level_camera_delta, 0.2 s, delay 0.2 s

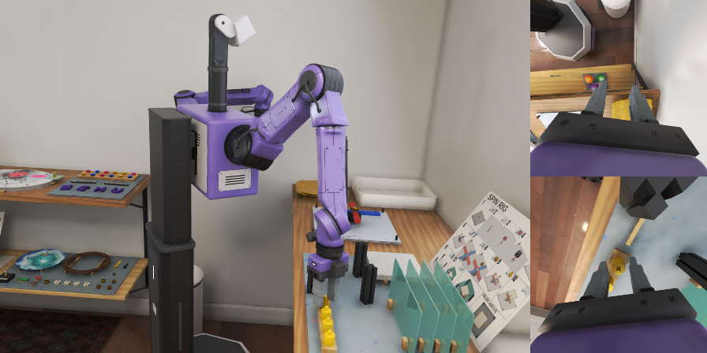R 180 618 1015, 0 100 0, 82 0 57, 37. L -1 435 1941, 0 100 0, 31 0 95, 40. Base. Camera 666, 1 29 96, 100 -5 0

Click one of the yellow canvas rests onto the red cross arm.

R500511500 L500500500500500500500 B500500500
